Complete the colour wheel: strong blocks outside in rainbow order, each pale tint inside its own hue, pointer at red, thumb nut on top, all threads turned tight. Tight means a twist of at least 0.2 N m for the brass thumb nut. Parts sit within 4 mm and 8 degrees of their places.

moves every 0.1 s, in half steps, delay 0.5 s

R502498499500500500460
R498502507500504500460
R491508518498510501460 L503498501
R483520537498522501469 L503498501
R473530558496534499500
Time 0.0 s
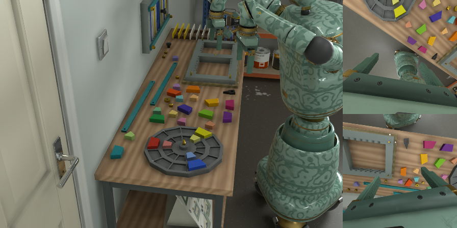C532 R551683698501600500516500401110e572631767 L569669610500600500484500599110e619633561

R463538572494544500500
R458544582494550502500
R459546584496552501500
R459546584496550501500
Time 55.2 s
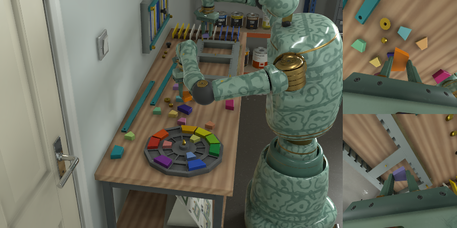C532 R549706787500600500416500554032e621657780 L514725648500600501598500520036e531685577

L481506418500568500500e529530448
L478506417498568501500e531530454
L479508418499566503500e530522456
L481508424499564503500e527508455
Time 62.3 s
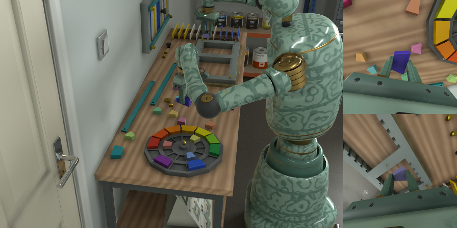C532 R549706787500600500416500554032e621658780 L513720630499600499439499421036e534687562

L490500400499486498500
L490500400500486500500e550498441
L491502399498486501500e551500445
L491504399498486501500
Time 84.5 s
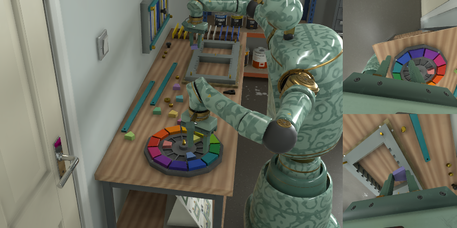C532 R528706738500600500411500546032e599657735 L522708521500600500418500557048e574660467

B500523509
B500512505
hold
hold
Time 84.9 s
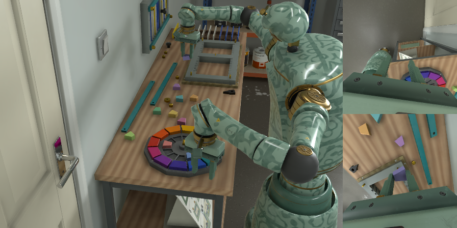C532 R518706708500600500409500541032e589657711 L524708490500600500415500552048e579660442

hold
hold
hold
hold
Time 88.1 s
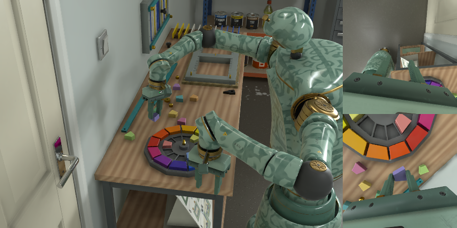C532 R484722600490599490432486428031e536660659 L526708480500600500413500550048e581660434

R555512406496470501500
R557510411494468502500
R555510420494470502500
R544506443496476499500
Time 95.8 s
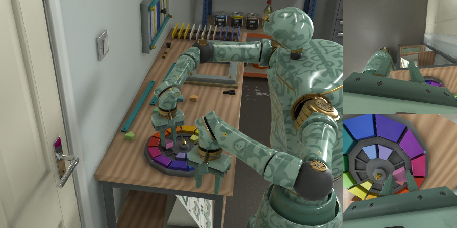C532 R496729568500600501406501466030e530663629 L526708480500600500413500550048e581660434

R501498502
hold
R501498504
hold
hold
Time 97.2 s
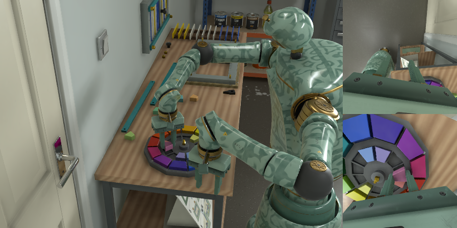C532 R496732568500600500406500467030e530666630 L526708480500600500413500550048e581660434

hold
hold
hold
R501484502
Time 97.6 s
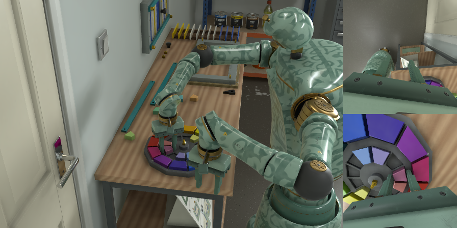C532 R496736568500600500406500467041e530668629 L526708480500600500413500550048e581660434

R503468508
R504462524501504502500
R507464546501506502500
R510478575500508500500
R512492597499508498500
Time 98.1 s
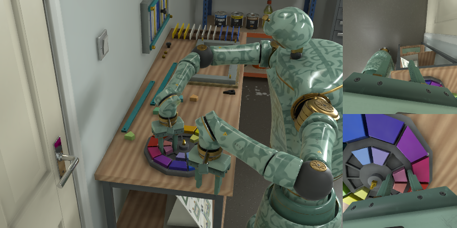C532 R496735568500600500406500467041e530667630 L526708480500600500413500550048e581660434

R513500607499508498500e523502600
R516500611502508499500e528504596
R517500613502508499500e536498593
R515500613502508499500
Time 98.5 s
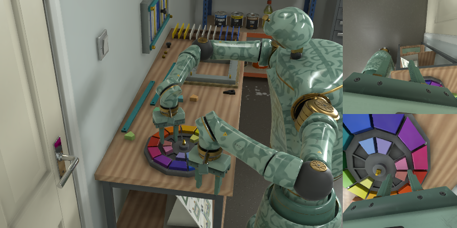C532 R497728577499600501405499470041e531662640 L526708480500600500413500550048e581660434

R514498611502508499500
R514498611502508499500
R515500613502508499500
R517502613500508500500
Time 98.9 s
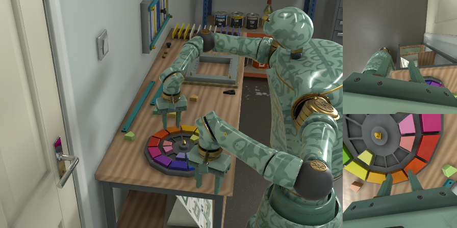C532 R500728601499600500403499476041e537662662 L526708480500600500413500550048e581660434

R517504613500508500500
R514508611502510499500
R514510611502510499500
R516514611502508499500
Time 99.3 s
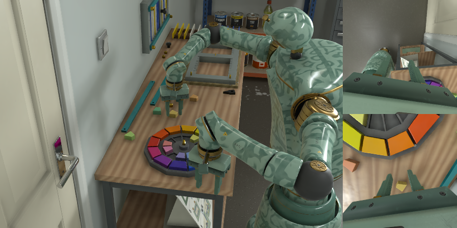C532 R503728625499600501402499482041e549661680 L526708480500600500413500550048e581660434

R514514605502508499500
R513512595502508499500
R510510568502506499500
R508506542502504499500
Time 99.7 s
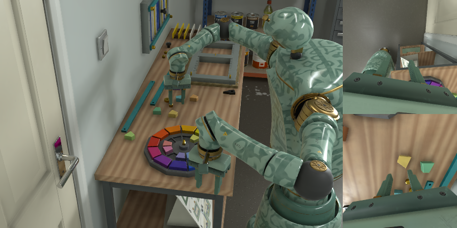C532 R507730649499600500401499489041e563662693 L526708480500600500413500550048e581660434

R504502518
R500500506500502500500
hold
hold
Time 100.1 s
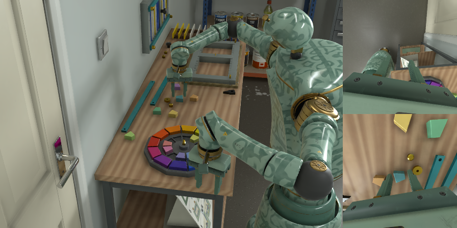C532 R509733669499600500400499494041e574664699 L526708480500600500413500550048e581660434

hold
hold
hold
R501500497
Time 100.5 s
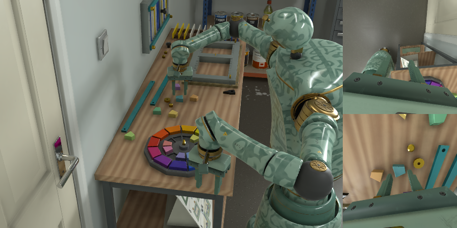C532 R509733671499600500400499496041e575664699 L526708480500600500413500550048e581660434

hold
R501498497
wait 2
R501512497
R501524496499500498500
R501526496
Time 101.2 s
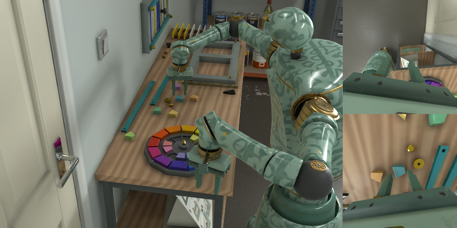C532 R510733671499600501400499496041e575664699 L526708480500600500413500550048e581660434

R501520497
R502510499
hold
hold
R500500500500500500477
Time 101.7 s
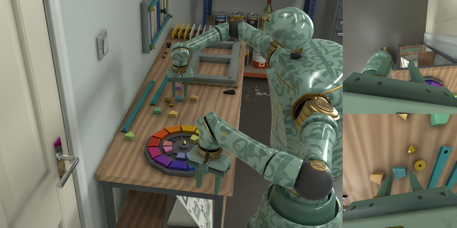C532 R509736670500600500400500496041e573665699 L526708480500600500413500550048e581660434

hold
hold
hold
R502496499
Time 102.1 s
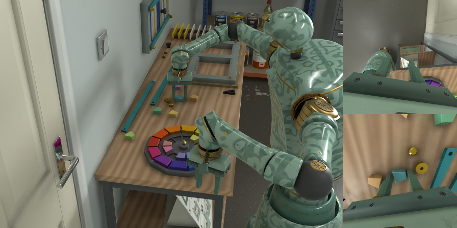C532 R510739670500600500400500496041e573666699 L526708480500600500413500550048e581660434

R502484499
R501466497
R502448482500506500500
R504442461500512500500
R507454432500516500500
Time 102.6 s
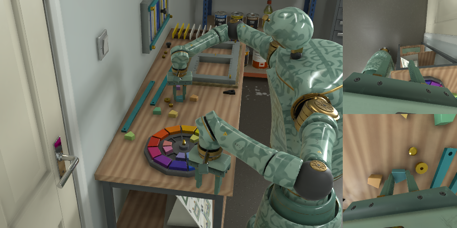C532 R510738670500600500400500496030e573666699 L526708480500600500413500550048e581660434

R510474412498518501500e468484481
R513490401498518501500
R514496396498520501500
R515500394498520501500
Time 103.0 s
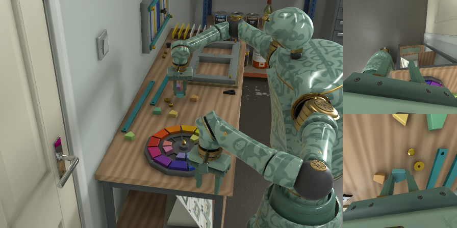C532 R510729666500600500400500500030e573663699 L526708480500600500413500550048e581660434

R515500394498518501500
R515498394498518501500
R513498394498520501500
R513500394498520501500
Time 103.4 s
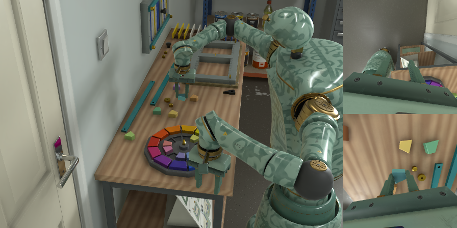C532 R513725645500600501401500514030e565661694 L526708480500600500413500550048e581660434

R515500396497518499500
R515500396497518499500
R515502396498520501500
R514502396498520501500
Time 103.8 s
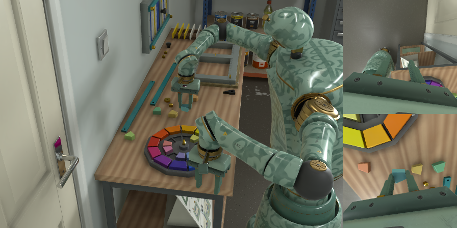C532 R515725623500600501404499528030e552662683 L526708480500600500413500550048e581660434

R515504396500518500500
R515506396500518500500
R514506396498520501500
R514506403498520501500
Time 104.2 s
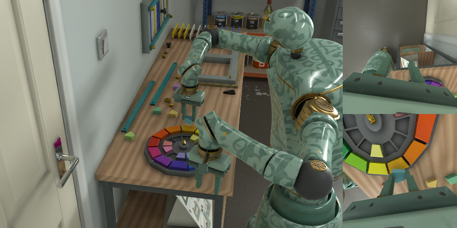C532 R518726600500600501409500542030e541664668 L526708480500600500413500550048e581660434

R513506413498518501500
R509504438498514501500
R506502462498510501500
R502502482498506501500
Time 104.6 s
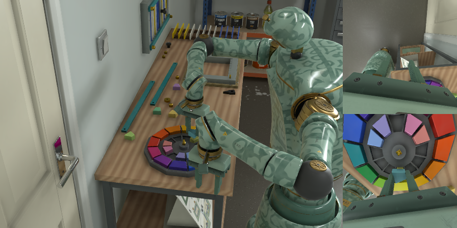C532 R521727577500600501416500555030e532667647 L526708480500600500413500550048e581660434

hold
hold
hold
hold
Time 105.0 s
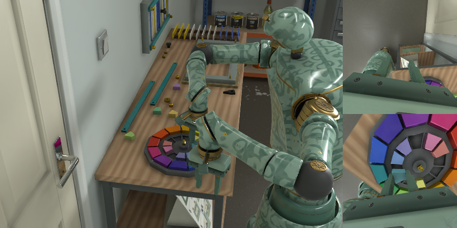C532 R523729563500600501423500564030e530669634 L526708480500600500413500550048e581660434

hold
hold
R501498502
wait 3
R503510503502502499500
R503520503504502499500
R503526501
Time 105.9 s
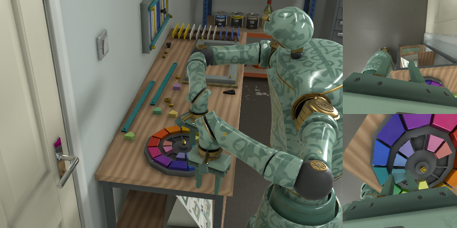C532 R523729562500600500423500564030e530670634 L526708480500600500413500550048e581660434

R503528501
R503524501
R502516499500500500511
R503514501
hold
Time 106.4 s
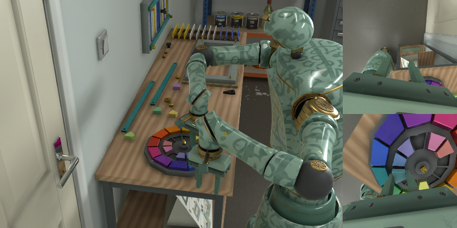C532 R523732563501600502424499565030e531671633 L526708480500600500413500550048e581660434

hold
hold
hold
R501484502
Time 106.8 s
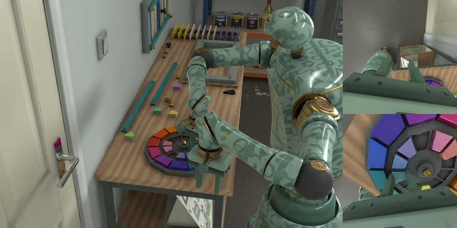C532 R524736563501600502424499565041e531674633 L526708480500600500413500550048e581660434

R500468506
R501460523501498502500
R502462544
R502476569500496500500
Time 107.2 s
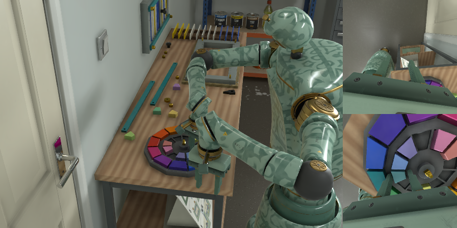C532 R523737563501600502424499565041e531674633 L526708480500600500413500550048e581660434

R503490590500494500500
R505498602500494500500
R504500604500496500500
R504500604500496500500
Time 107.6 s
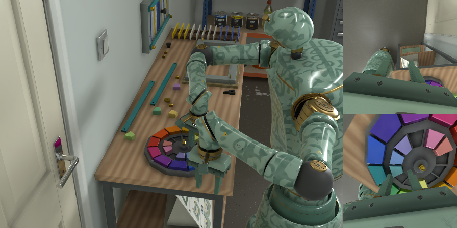C532 R524729568500600502424499564041e531669638 L526708480500600500413500550048e581660434

R504500604502494499500
R504500604502494499500
R504500604502496499500
R504498606502496499500
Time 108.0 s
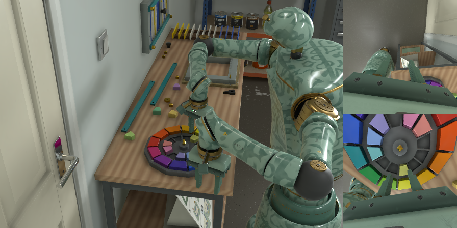C532 R524728588500600501421499561041e536667658 L526708480500600500413500550048e581660434

R504498606500494500500
R504502606500494500500
R504502604503496501500
R504506604503496501500
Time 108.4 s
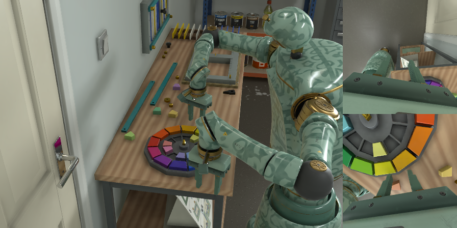C532 R525728611500600501419499558041e548665678 L526708480500600500413500550048e581660434

R504510606502494499500
R504510606
R505512604502496499500
R504512598502494499500
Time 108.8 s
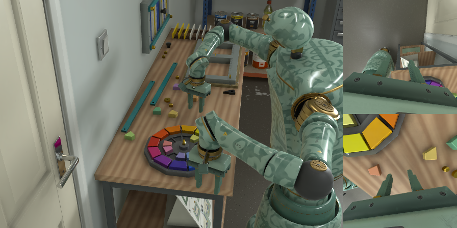C532 R526728633499600500417499555041e565664694 L526708480500600500413500550048e581660434

R504512587
R505508564502496499500
R503504539
R500502519
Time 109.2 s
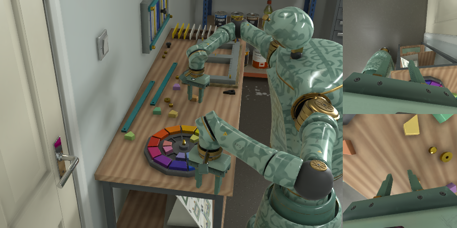C532 R527731656500600500415500552041e581665702 L526708480500600500413500550048e581660434

hold
hold
hold
hold
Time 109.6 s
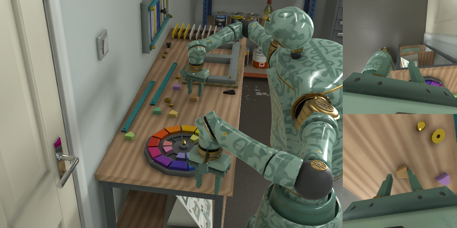C532 R527733670500600500413500549041e590666705 L526708480500600500413500550048e581660434

hold
R502512499498500501500
R501526497
R502528499
R500522500500498500500
R502512499
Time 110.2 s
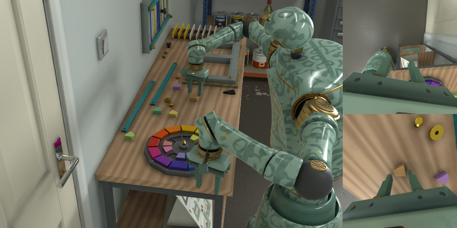C532 R527733671500600501413500549041e590666705 L526708480500600500413500550048e581660434

hold
hold
R500498500500500500477
hold
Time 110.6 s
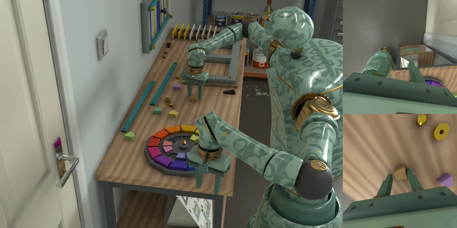C532 R527738671500600500413500549041e589667705 L526708480500600500413500550048e581660434

hold
hold
R500496500
R500484500
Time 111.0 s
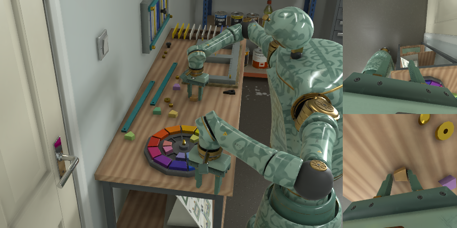C532 R528739671500600500413500549040e589667705 L526708480500600500413500550048e581660434

R499466496500502500500
R496448482500508500500
R492440463500514500500
R485452436500518500500
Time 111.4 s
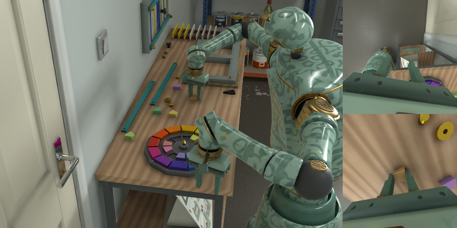C532 R527739671500600500413500549030e589667705 L526708480500600500413500550048e581660434

R479472414498522501500
R476490403498522501500e425488471
R474496399498522501500
R474498397498522501500
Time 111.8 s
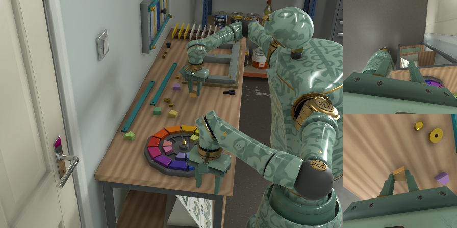C532 R526729667500600500416500554030e588665704 L526708480500600500413500550048e581660434

R476500396498522501500
R476500398499522503500
R476500398499524503500
R476500398498524501500
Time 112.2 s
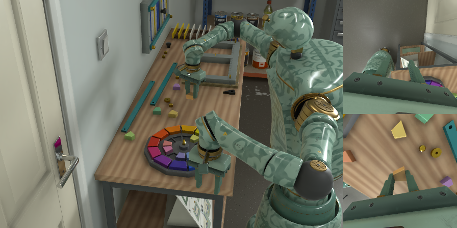C532 R521725647500600500426500567030e572663698 L526708480500600500413500550048e581660434

R474502399498522501500
R474506399498522501500
R477508400498522501500
R476508405498522501500
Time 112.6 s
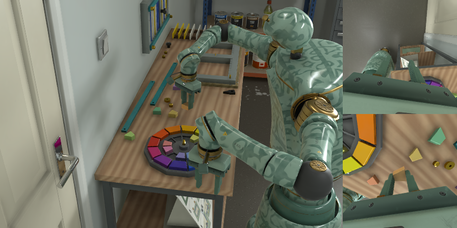C532 R516725625499600500438499579030e554664685 L526708480500600500413500550048e581660434

R479510414500522500500
R486508439501518502500
R490504465499514503500
R495500485498508501500
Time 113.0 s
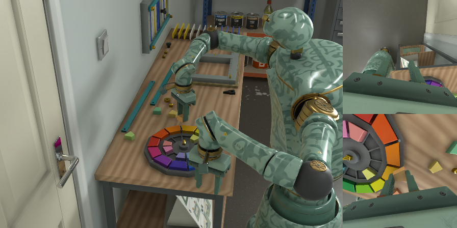C532 R510726603500600500452500588030e540667668 L526708480500600500413500550048e581660434

R499500496
hold
hold
hold
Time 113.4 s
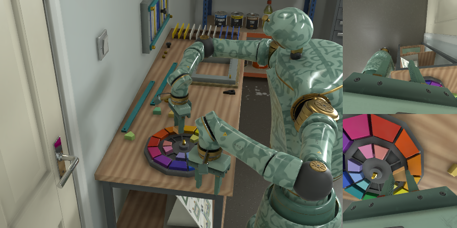C532 R507728589499600501465499594030e535669655 L526708480500600500413500550048e581660434

R501510497
R503522495501500497500
R503528497
R502528499500500500500
R501524502
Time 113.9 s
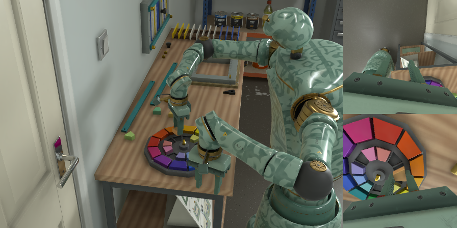C532 R506728588499600500466499594030e534669654 L526708480500600500413500550048e581660434

R501518502500500500511
R502516499500500500500
hold
hold
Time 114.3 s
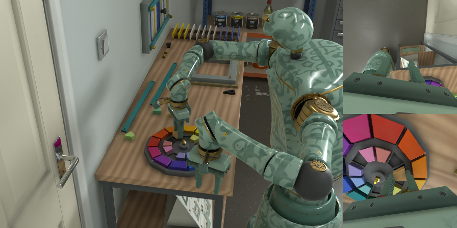C532 R506733587501600501466499594030e534673653 L526708480500600500413500550048e581660434

hold
hold
R501486502
R500470506500496500500
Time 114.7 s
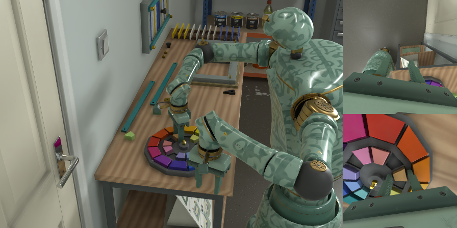C532 R506736588500600501466499594041e534674653 L526708480500600500413500550048e581660434

R497462522500486500500
R497464541500478500500
R495478567500470500500
R493492585500466500500
R492498596502464499500
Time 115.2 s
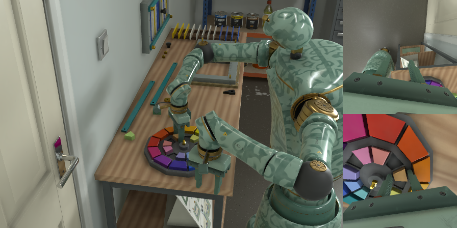C532 R506734588500600501466500594041e534672654 L526708480500600500413500550048e581660434

R491500598502464499500
R493502599500464500500
R493506599500466500500
R491514594502466499500
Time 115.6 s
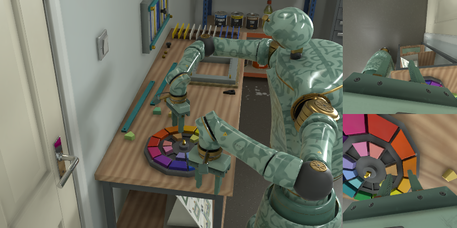C532 R505729599500600500449500586041e539667665 L526708480500600500413500550048e581660434

R492520583502466499500
R495518561502472499500
R499514536500478500500
R499506517500488500500
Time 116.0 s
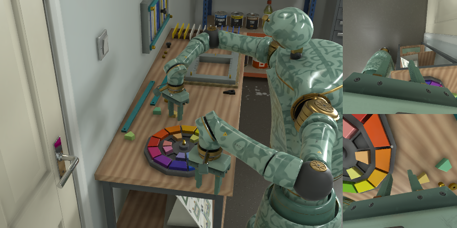C532 R504729620500600500428500569041e548665679 L526708480500600500413500550048e581660434

hold
hold
hold
hold
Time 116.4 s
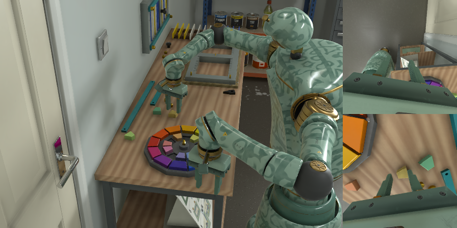C532 R502733636501600500414500551041e553665685 L526708480500600500413500550048e581660434

hold
R502512499501498502500
R503522497
R503524497
R502518499498498501500
